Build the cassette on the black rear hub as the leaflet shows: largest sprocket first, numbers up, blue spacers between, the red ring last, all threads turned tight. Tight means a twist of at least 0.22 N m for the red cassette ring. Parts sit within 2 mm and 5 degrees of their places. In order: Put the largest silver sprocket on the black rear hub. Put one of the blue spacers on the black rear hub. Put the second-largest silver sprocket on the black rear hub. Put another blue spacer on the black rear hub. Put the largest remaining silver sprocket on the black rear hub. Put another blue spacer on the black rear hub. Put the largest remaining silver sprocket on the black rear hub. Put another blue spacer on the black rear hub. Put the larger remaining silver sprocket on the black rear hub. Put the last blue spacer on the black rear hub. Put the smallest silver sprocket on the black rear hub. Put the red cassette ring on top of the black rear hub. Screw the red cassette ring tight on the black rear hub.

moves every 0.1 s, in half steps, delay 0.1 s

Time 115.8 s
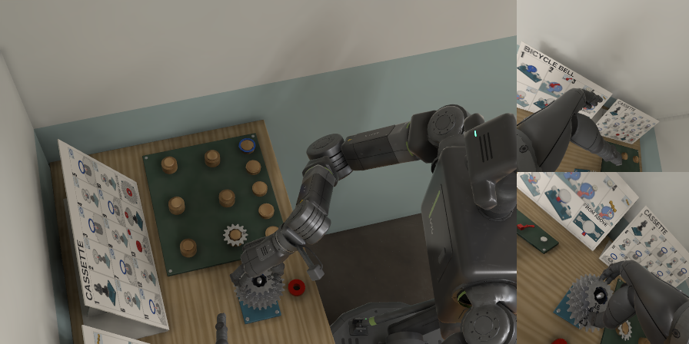C558 R503889421498600500405498469064t515507624i523586625m506586625r490541563l478539557e547877492 L474818362465534587579461547096t515512623i521394624m504394625r487393622l472396602e553860315

R503504496
R503504496
R503506496
hold
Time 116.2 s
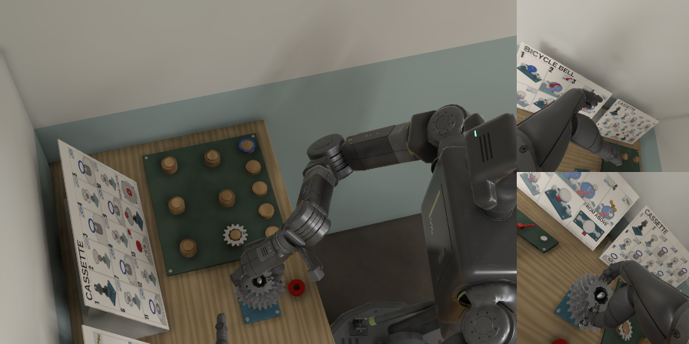C558 R503890421498600500405498469064t515507624i523586625m506586625r490541563l478539557e547878492 L474818362465534587579461547096t515512623i521394624m504394625r487393622l472396602e553860315

hold
hold
R500502498496498497500
R500502500494498497500t500502500i500498500
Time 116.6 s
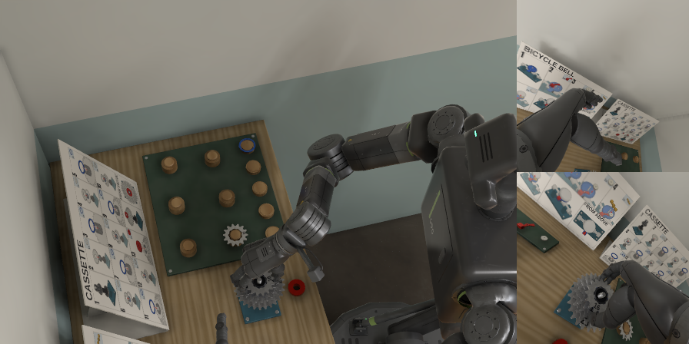C558 R503890421498600500405498469064t515507624i523586625m506586625r490541563l478539557e547878492 L474818362465534587579461547096t515512623i521394624m504394625r487393622l472396602e553860315

Rt500501500i500499500m500499500
R502502498496500499500t500499500i500501500m500501500
Rt500499500i500502500m500502500
Rt500498500i500503500m500503500
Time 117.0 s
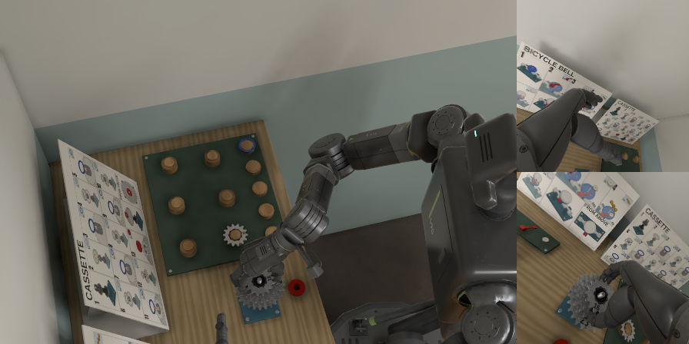C558 R503890421499600497405498468067t515505624i524587625m506587625r490541563l478539557e548878493 L474818362465534587579461547096t515512623i521394624m504394625r487393622l472396602e553860315

Rt500497500i500503500m500503500
Rt500495500i500506500m500505500
Rt500497500i500504500m500503500r500500502l500500501
Rl500500502
